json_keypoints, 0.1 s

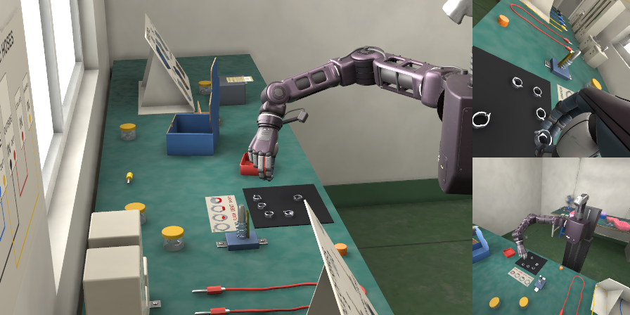R 517 -193 66, 0 -1 -100, 21 98 -1, 15, tips 13 24 104, 20 52 105, 5 51 105, -8 34 51, -18 34 46. Base. Camera 332 1583 819, 14 -92 -37, -99 -14 -2
{"arm": {"points": [517.2, -192.4, 185.6, 513.3, -210.1, 65.7, 520.8, -175.8, 65.5], "thumb": [12.7, 24.1, 104.3], "index": [19.8, 52.3, 105.4], "middle": [5.1, 51.3, 105.4], "ring": [-8.4, 34.2, 50.5], "little": [-18.0, 33.9, 45.5]}, "base": [0.0, 0.0, 0.000]}

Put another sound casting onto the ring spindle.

{"arm": {"points": [522.1, -160.6, 212.1, 516.1, -169.6, 92.1, 527.2, -152.5, 92.0], "thumb": [12.7, 30.1, 102.8], "index": [19.0, 48.1, 104.6], "middle": [5.0, 49.3, 104.0], "ring": [-8.8, 34.6, 50.1], "little": [-17.8, 34.0, 45.0]}, "base": [-0.1, 0.0, 0.000]}
